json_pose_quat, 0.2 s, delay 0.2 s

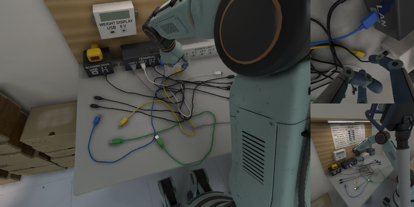R 534 -39 907, 20 -43 -88, 37 -80 47, 36, tips 0 29 102, 22 12 147, -21 12 146. Base. Head -15 56. Camera 55 192 1371, 54 -14 -83, -26 -97 0
{"arm": {"position": [0.534, -0.039, 0.907], "rotation": [0.239, 0.948, 0.206, 0.051], "gripper": 0.036, "thumb": [0.000, 0.029, 0.102], "index": [0.022, 0.012, 0.147], "middle": [-0.021, 0.012, 0.146]}, "base": [0.000, 0.000, 0.000], "head": [-0.259, 0.976]}

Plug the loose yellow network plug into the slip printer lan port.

{"arm": {"position": [0.551, -0.040, 0.889], "rotation": [0.236, 0.919, 0.305, 0.082], "thumb": [0.000, 0.028, 0.102], "index": [0.021, 0.012, 0.146], "middle": [-0.021, 0.012, 0.147]}}
